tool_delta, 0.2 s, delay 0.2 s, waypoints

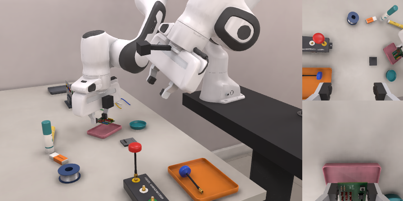R -178 378 940, 0 100 0, 54 0 84, 39. L 16 201 706, -52 85 -3, -43 -24 87, 60. Camera 425, 0 32 95, 100 1 0

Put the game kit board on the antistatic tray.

R500500518500500500490 L501500501499500500500
